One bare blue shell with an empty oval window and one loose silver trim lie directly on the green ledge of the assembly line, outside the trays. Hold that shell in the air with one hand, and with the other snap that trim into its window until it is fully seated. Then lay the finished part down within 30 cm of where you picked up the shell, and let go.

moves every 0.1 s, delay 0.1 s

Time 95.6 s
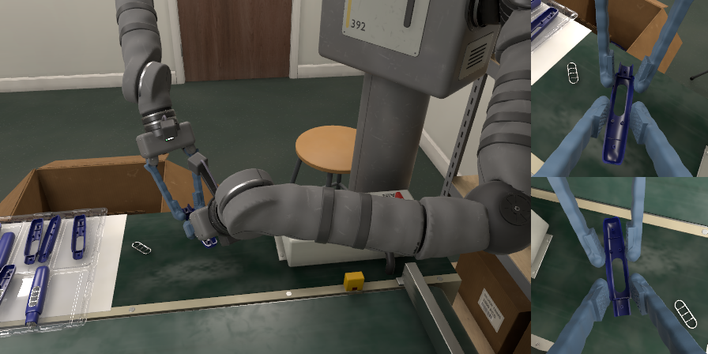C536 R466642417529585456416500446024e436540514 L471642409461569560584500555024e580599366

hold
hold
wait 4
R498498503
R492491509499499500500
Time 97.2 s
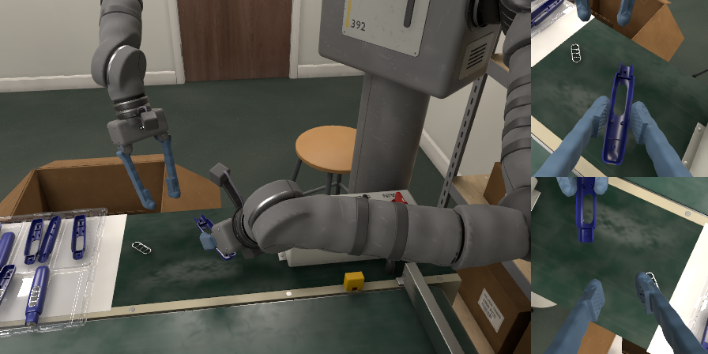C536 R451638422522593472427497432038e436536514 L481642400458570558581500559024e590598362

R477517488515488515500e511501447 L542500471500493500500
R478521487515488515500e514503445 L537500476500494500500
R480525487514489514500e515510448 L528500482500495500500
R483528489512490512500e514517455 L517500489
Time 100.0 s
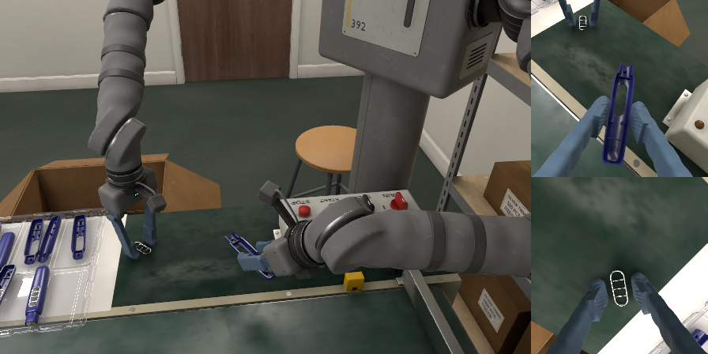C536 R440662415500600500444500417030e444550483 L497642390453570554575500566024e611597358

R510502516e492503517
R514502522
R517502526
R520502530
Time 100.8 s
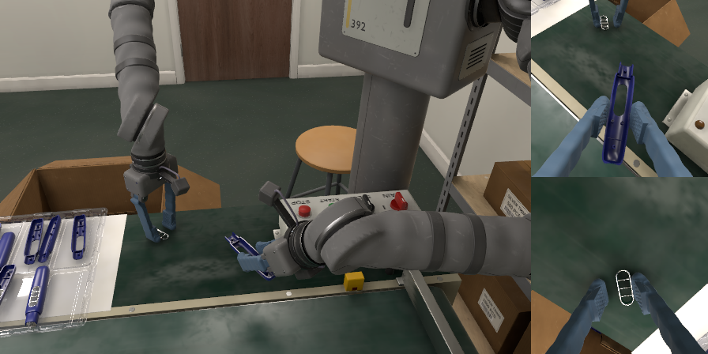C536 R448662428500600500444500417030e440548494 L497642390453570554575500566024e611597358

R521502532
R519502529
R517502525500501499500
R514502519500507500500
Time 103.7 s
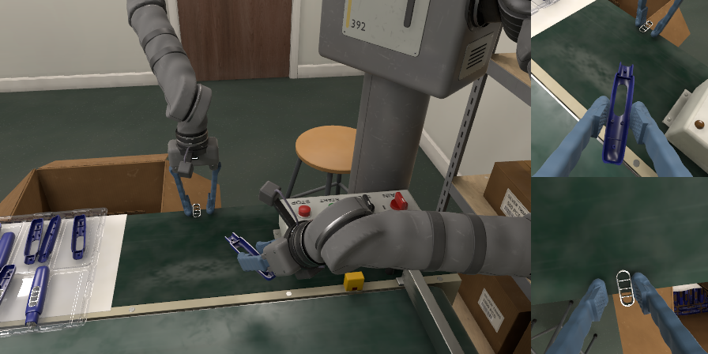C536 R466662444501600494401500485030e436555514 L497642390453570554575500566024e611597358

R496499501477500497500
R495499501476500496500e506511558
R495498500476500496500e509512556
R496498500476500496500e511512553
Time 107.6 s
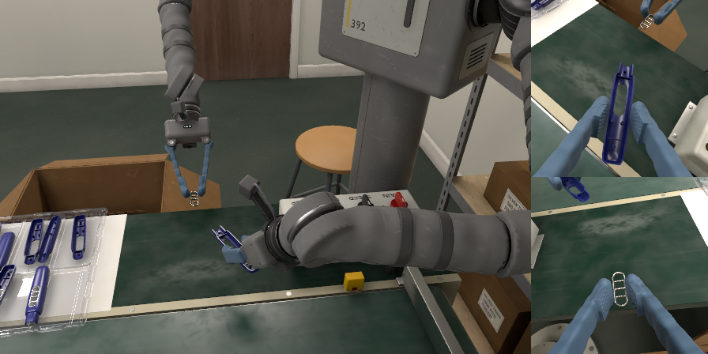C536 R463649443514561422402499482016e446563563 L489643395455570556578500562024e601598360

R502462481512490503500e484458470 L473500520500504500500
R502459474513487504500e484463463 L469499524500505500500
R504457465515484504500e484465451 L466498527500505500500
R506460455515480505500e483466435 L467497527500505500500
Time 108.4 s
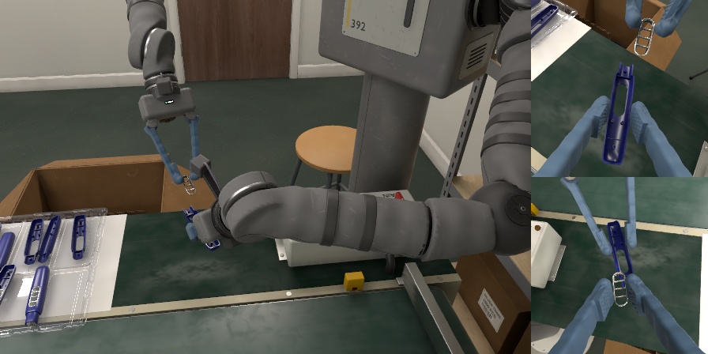C536 R465628424528580447412499453016e436541534 L472642408461569560584499555024e581598365

R508519475
R505521485
R503519493
R501514497
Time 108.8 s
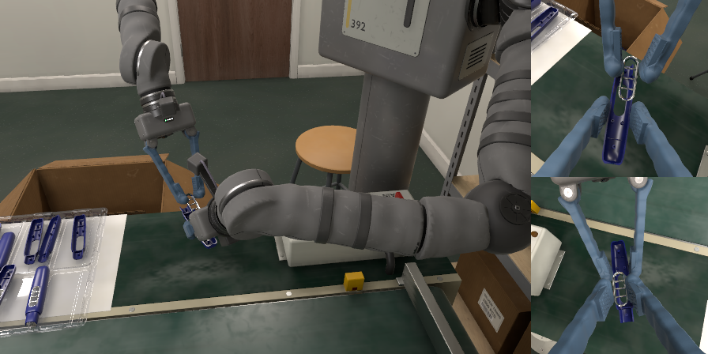C536 R468632414531583453416500446015e435543519 L471642409461569560584500555024e580598365

hold
hold
R500501500
hold
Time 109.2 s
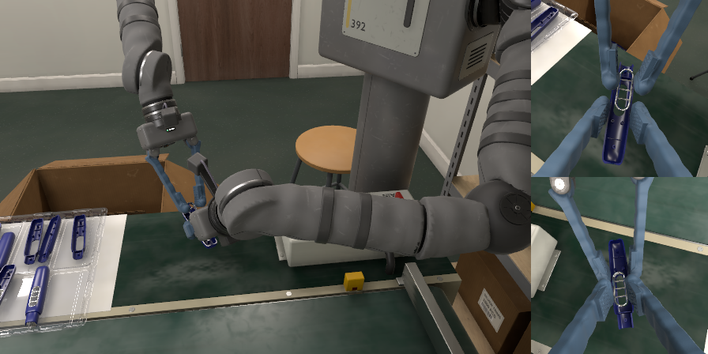C536 R468635413531583453416500446015e435545518 L471642409461569560584500555024e580598365

hold
R501502500
R501504499
R501507498500499500500
R501508498
R501508499
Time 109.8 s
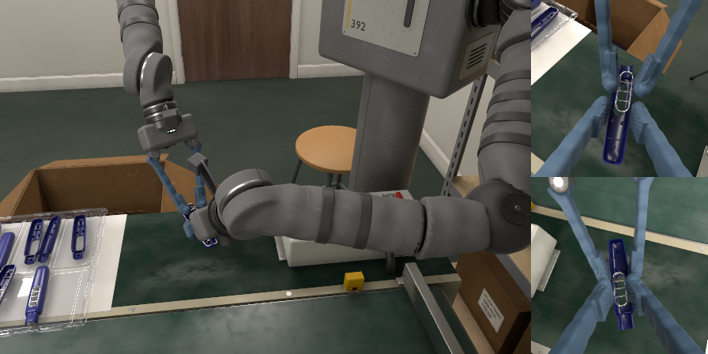C536 R469636413531583453416500446016e435545517 L471642409461569560584500555024e580598365

R501508499
R500506500
hold
hold
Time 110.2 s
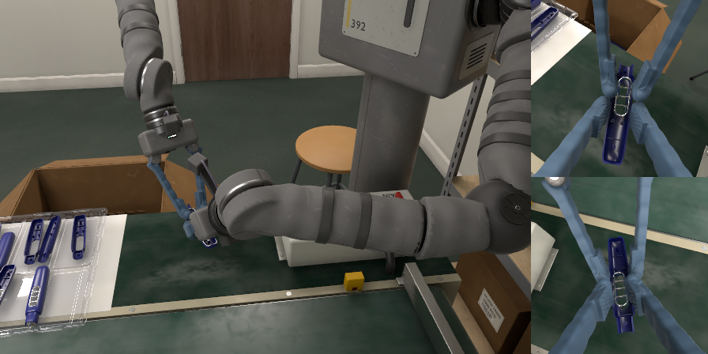C536 R469639413531583453417500445015e435547517 L471642409461569560584500555024e580598365

hold
R500500500501500500522
hold
hold
hold
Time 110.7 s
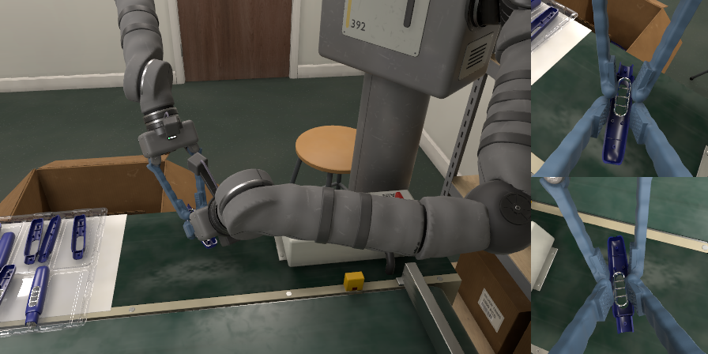C536 R469639413531583454417500445016e435547516 L471642409461569560584500555024e580598365

hold
hold
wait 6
R500500500499500499500
R498499502497500498500
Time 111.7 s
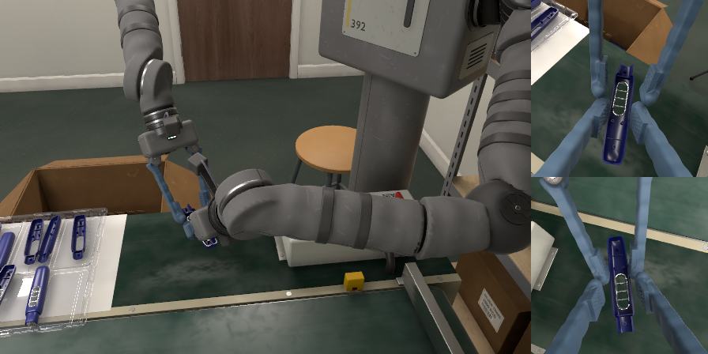C536 R469639413531583454417500445038e435547516 L471642409461569560584500555024e580598365

R496499505494500496500
R494499508490500493500
R493500511486500491500
R492503512484500489500
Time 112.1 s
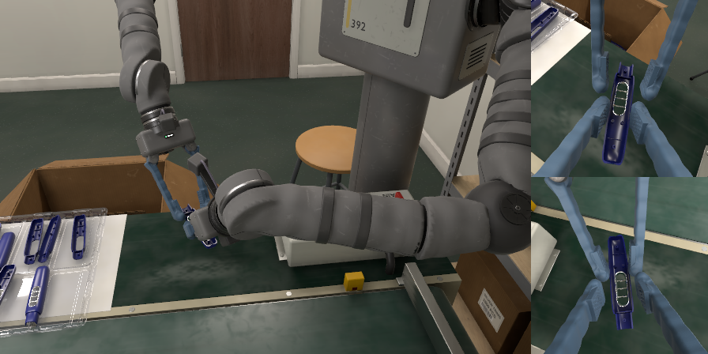C536 R468639414535578449417501445038e435549520 L471642409461569560584500555024e580598365

R492506511483501489500
R493509509485501491500
R494510507488501493500
R495508505492500495500
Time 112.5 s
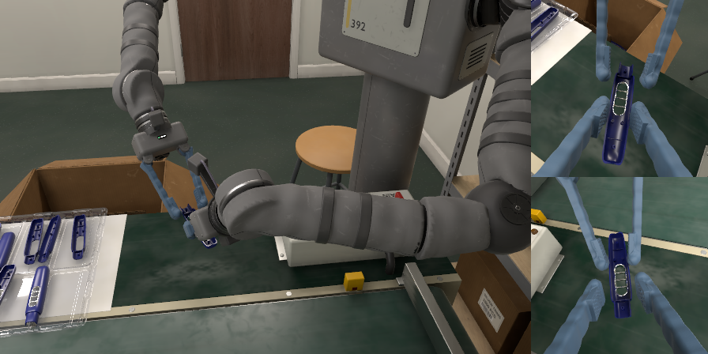C536 R466640417542565437417501445038e437562533 L471642409461569560584500555024e580598365

hold
hold
hold
hold
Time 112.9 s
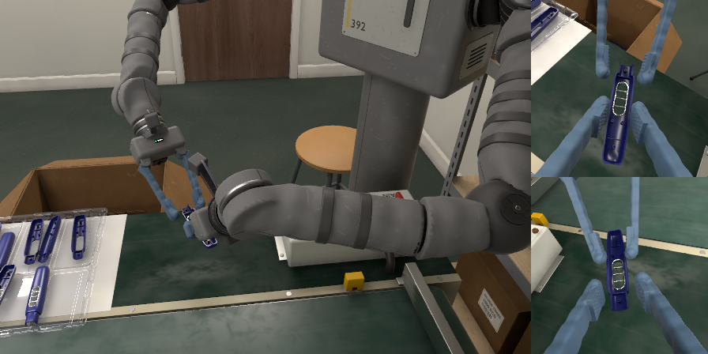C536 R465642418545560434417501445038e438568537 L471642409461569560584500555024e580598365

hold
R501500500500501500482
hold
hold
R500500500
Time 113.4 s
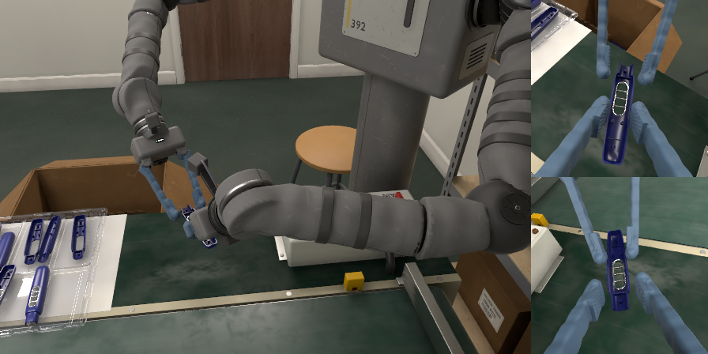C536 R465642418544560433416501445037e439568538 L471642409461569560584500555024e580598365

hold
hold
hold
hold
L500500500500500500512
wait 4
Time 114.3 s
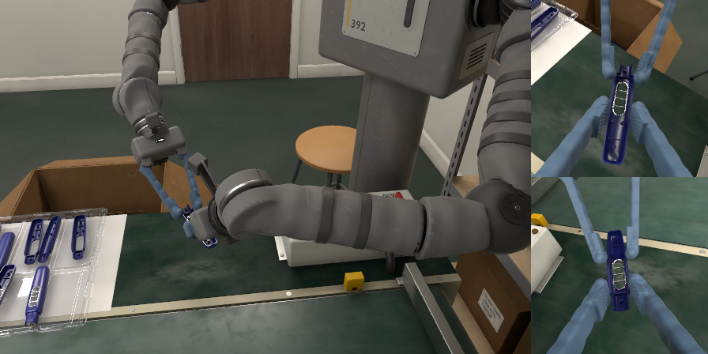C536 R465642418544560433416501445023e439568538 L471642409461569560584500555025e580598365

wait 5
L499500502
L498500504501500501500
L495500508502500502500
L493500511504500502500
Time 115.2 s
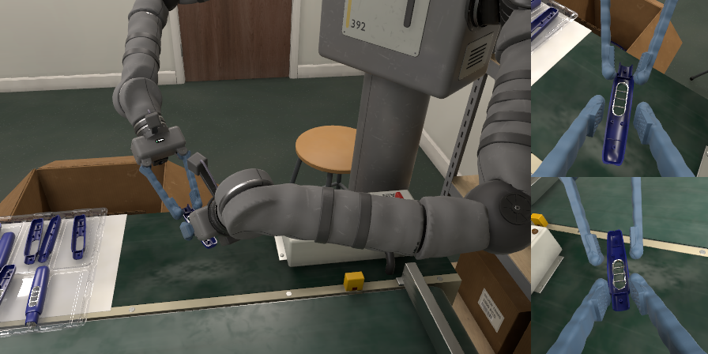C536 R465642418544560433416501445023e438568538 L471642409461569560584500555036e580598366

L492500512504500503500
L492500511504500502500
L494500508503500502500
hold
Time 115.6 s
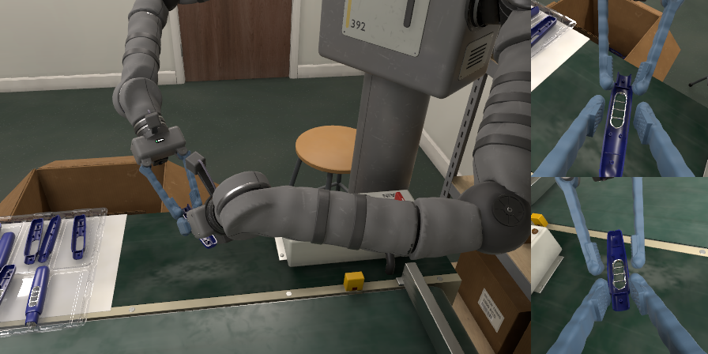C536 R465642418544560433416501445023e438568538 L469642413459566563584500555036e579600367

hold
hold
hold
L500500501500500500464
hold
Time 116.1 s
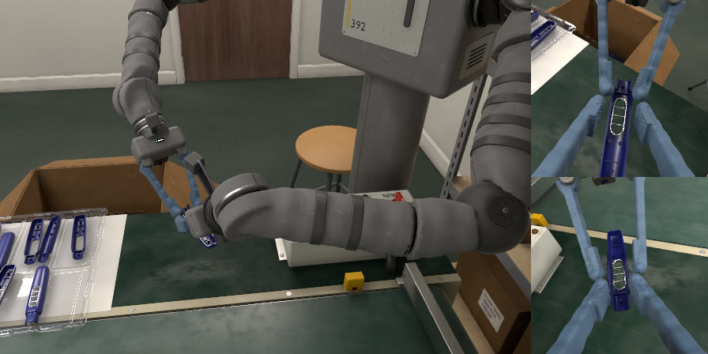C536 R465642418544560433416501445023e438568538 L468642414458565564584500555036e578601368

hold
L500500500
hold
hold
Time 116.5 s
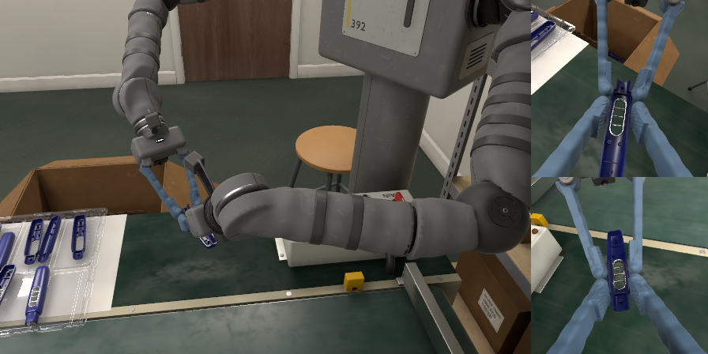C536 R465642418544560433416501445023e439568538 L468642414458565564584500555025e578601368

hold
hold
R500500500500499500513
hold
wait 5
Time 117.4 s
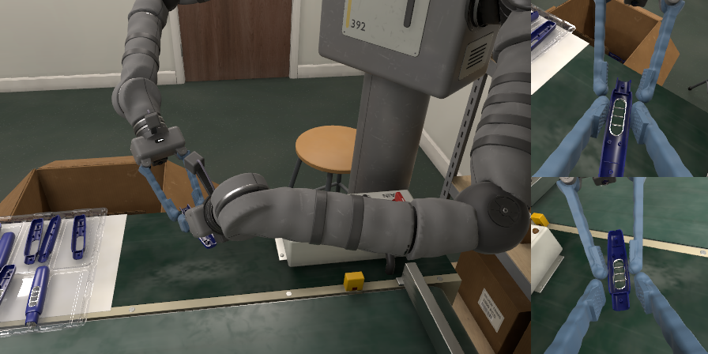C536 R465642418545560434417501445036e439568537 L468642414458565564584500555025e578601368

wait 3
R499497499501500501500
R498490499502500502500
R497484494504500503500
R496480487506500504500
R496483479508500505500e492471470
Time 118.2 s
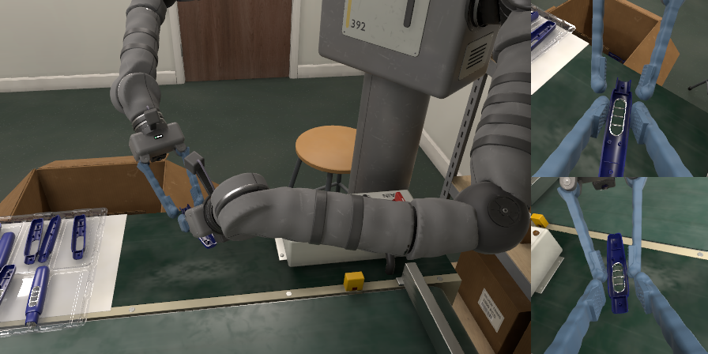C536 R465639418543562435417500445036e438565537 L468642414458565564584500555025e578601368

R497491472508500505500e493475461
R499501472507500505500
R500510478
R501515486
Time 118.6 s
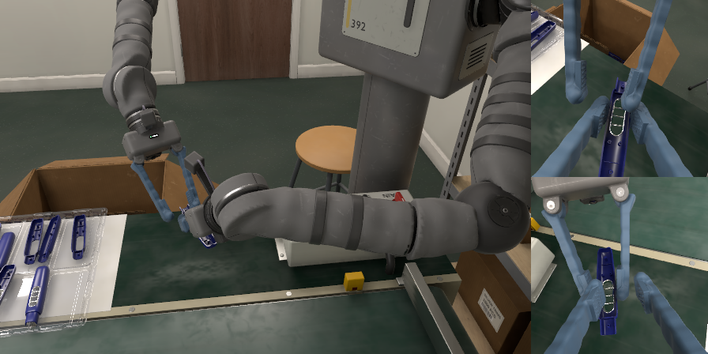C536 R464637410540569440417501445036e436558527 L468642414458565564584500555025e578601368

R501516493
R501514497
R501510499
R500507500
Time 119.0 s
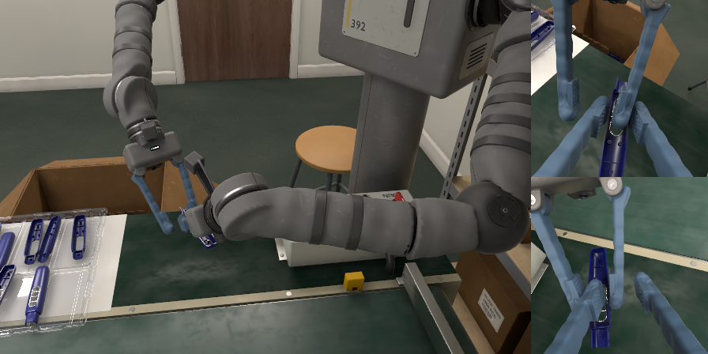C536 R464641407540570441417501445036e436560521 L468643414458565564584500555025e578601368

hold
hold
hold
R500507500
R500510500
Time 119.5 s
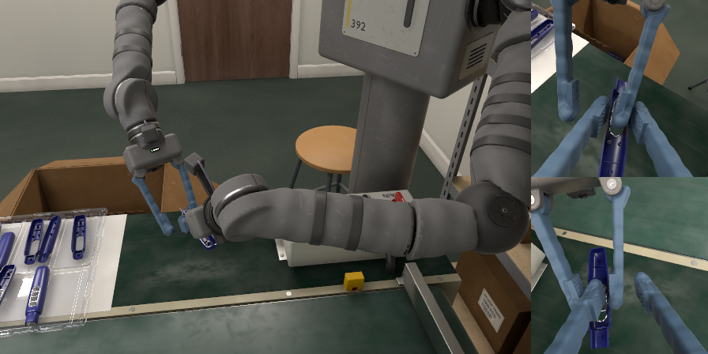C536 R464642407540570441417501445036e436560521 L468643414459565564584499555025e578601368

R500513501
R500514501 L500496500501500501500
R500515501
R500514501
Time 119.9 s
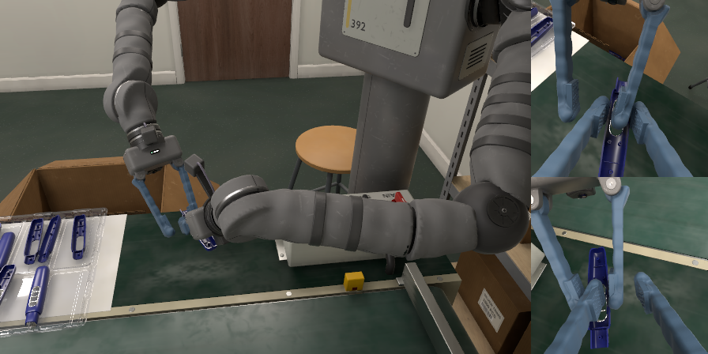C536 R464643407540570441417501445036e436561521 L468644414459565564584499555025e578601369

R500514501
L499492501
hold
hold
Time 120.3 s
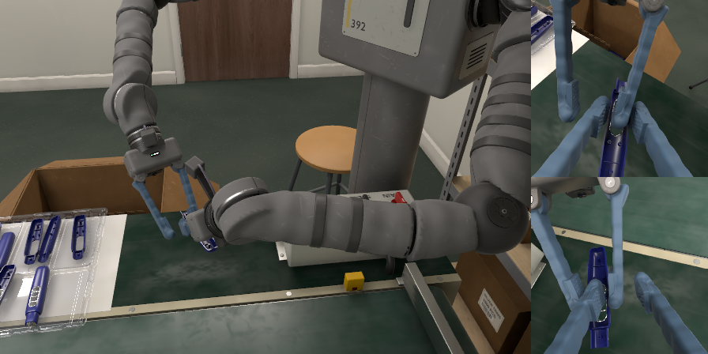C536 R464644407541570441417502445037e436562521 L468645414459565563583499555025e579602369

hold
R500512501
R500513501
hold
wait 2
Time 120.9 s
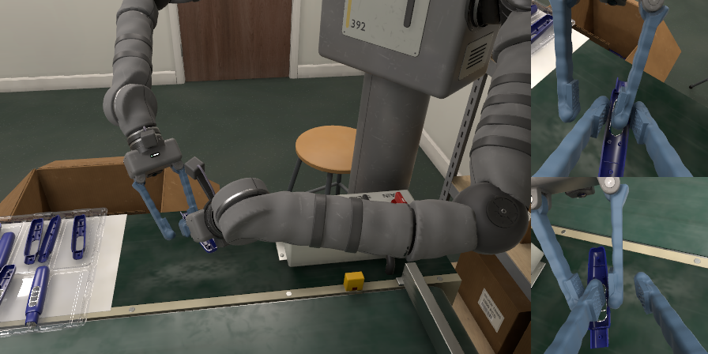C536 R464644407541570441417502445037e436563521 L468645414459565563583499555025e578602369

R499504502
R498494503
R495479509
R490466515500501502500 L500492500
R483461526
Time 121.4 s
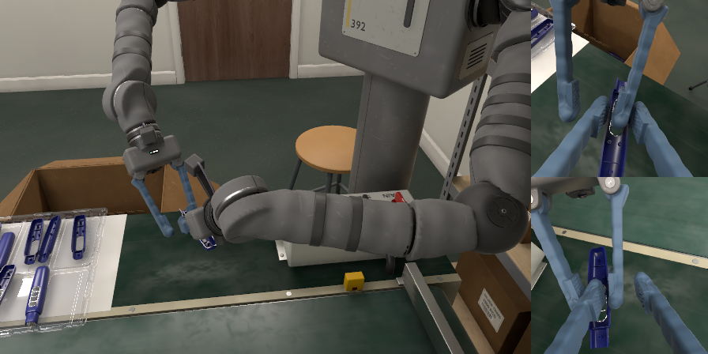C536 R464642408540570441417502445036e436561522 L468643414458564564584500555025e578601369

R477460535501500502500 L502503499
R472468543 L501511502499500499500
R469476548502499501500e505483546 L500520503498500498500
R467483551502500501500e507486545 L500532506496500497500
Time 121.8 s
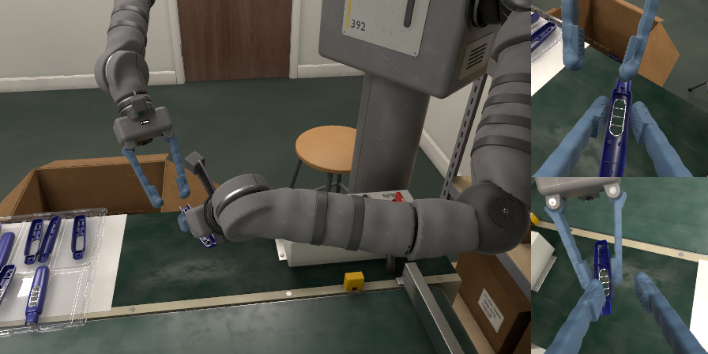C536 R458631417538572441416500445036e436554533 L468643414458564564584500555025e579601368

R467488551503500501500 L499539506495500497500
R470492546 L500540507495500497500
R475494539502499501500 L500536506495500497500
R483496526 L500527505496500498500
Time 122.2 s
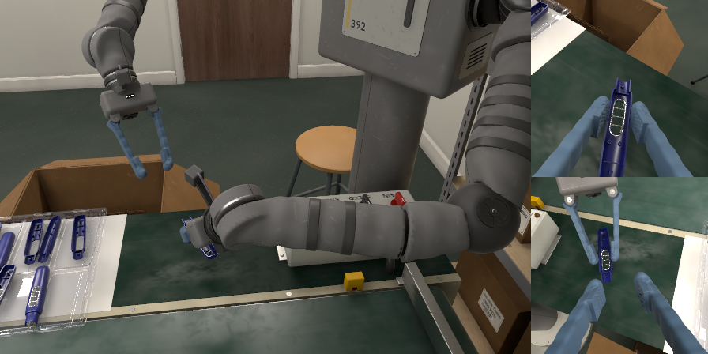C536 R448626432537573443416500446036e438550546 L468653416460568562584499555025e577604371

L500520503497500498500
R496499505501500500500 L500512502498500499500
hold
hold
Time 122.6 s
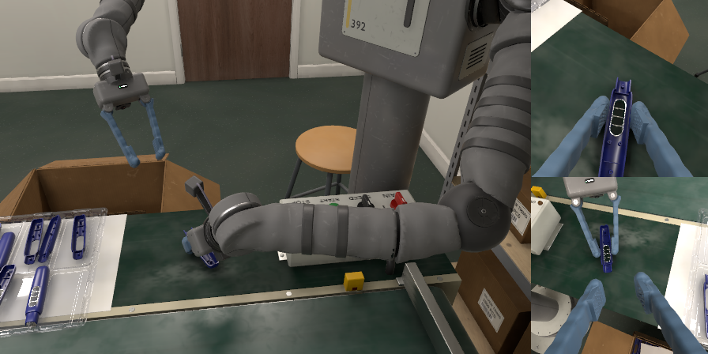C536 R444625438537574444417500445036e439550551 L468660417462571559584500555025e576605373

hold
L500502500500500500525
hold
hold
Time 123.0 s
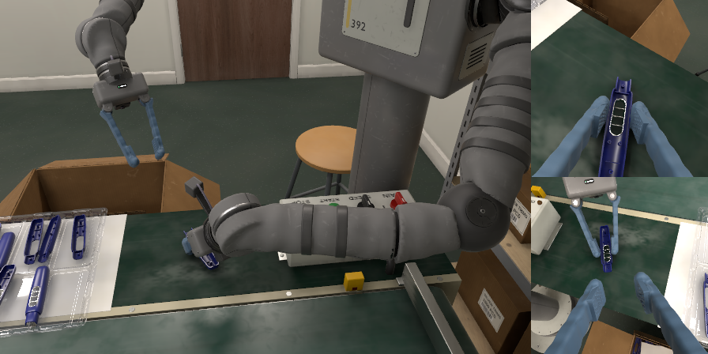C536 R443625439537574444416501445036e439549551 L468660417462571559584500555025e576605373

hold
hold
hold
hold
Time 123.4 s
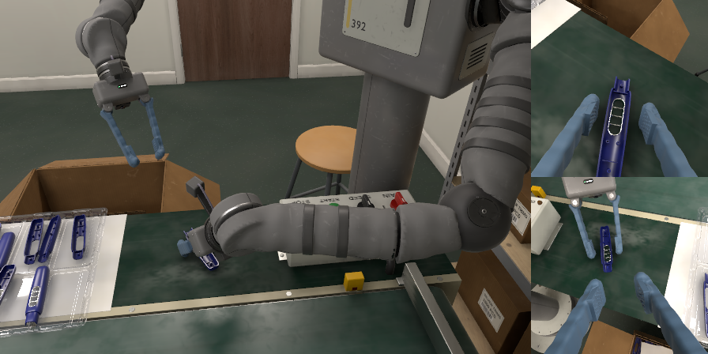C536 R443625439537574444416501445036e439549551 L468660417462571559584500555050e576605373

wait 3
L499500500
L500490499
L501477497
L504460493
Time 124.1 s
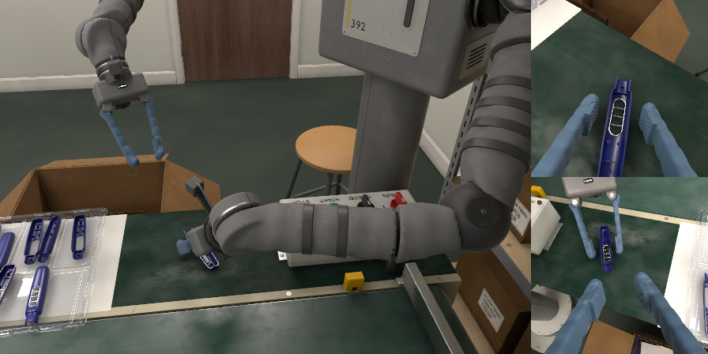C536 R443625439537574444416501445036e439549551 L468659417462571559584500555050e576605373

L507448489e507481481
L510441484e509478478
L512440482
L513445481
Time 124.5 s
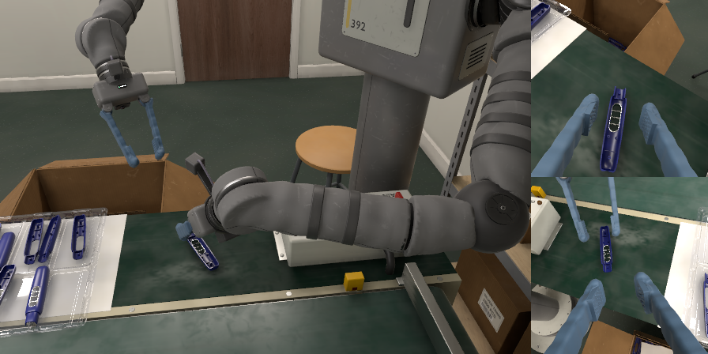C536 R443625439537574444416501445036e439549551 L470644414461571559583500555050e578600368

L512455483
L508470488
hold
hold
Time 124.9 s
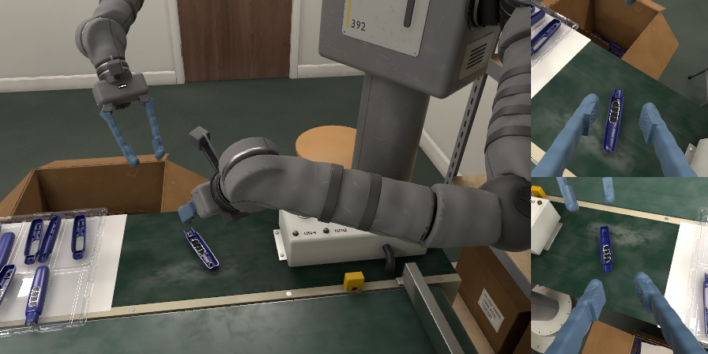C536 R443625439537574444416501445036e439549551 L473631409461571559584500555050e581593362

hold
hold
hold
hold
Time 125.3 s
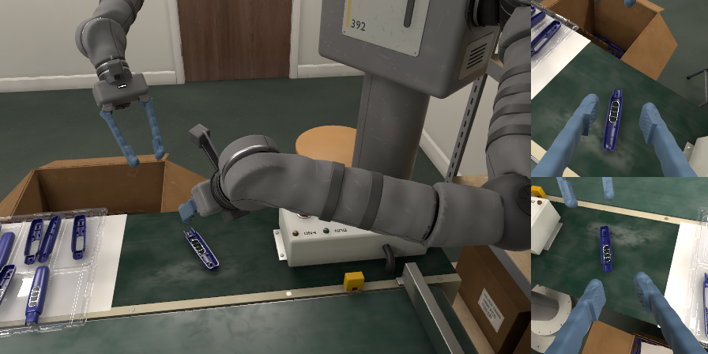C536 R443625439537574444416501445036e439549551 L473630408462571559584500555050e581593361

hold
hold
hold
hold
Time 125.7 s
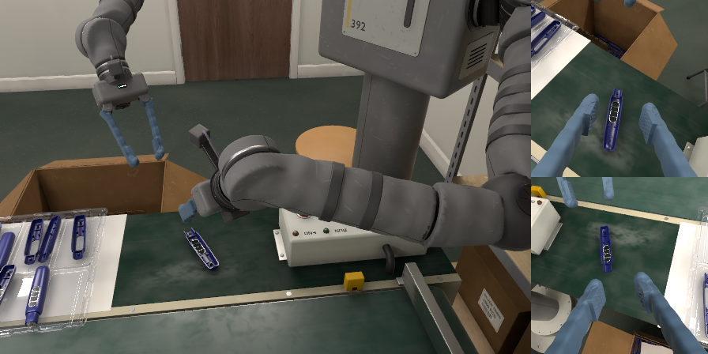C536 R443625439537574444416501445036e439549551 L473630408462571559584500555050e581592361

hold
hold
hold
hold
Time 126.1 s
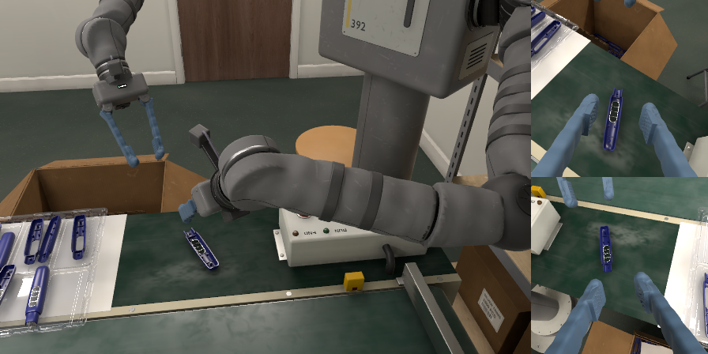C536 R443625439537574444416501445036e439549551 L473630408462571559584500555050e581592361

done
